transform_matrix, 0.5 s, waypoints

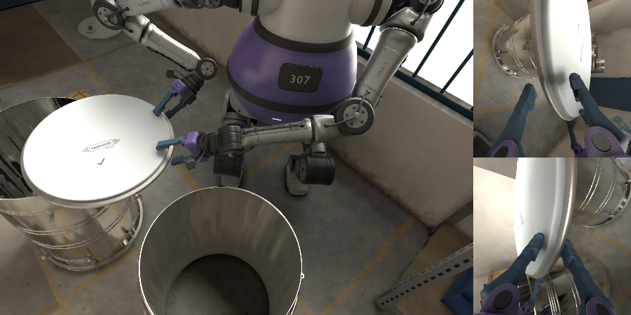R 149 -413 576, 60 -64 -49, -33 36 -87, 29. L 308 -356 576, -7 -87 -49, -4 -49 87, 60. Camera 863 -157 1305, -61 0 -79, -7 100 6
right matrix: -0.731 -0.329 0.597 0.149 -0.682 0.357 -0.638 -0.413 -0.003 -0.874 -0.485 0.576; gripper: 0.029
left matrix: 0.996 -0.042 -0.074 0.308 -0.085 -0.492 -0.867 -0.356 0.000 0.870 -0.494 0.576; gripper: 0.060

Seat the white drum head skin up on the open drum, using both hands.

right matrix: -0.707 -0.357 0.610 0.177 -0.707 0.356 -0.611 -0.467 0.001 -0.864 -0.504 0.577; gripper: 0.000
left matrix: 0.996 -0.042 -0.074 0.311 -0.085 -0.493 -0.866 -0.331 0.000 0.869 -0.495 0.591
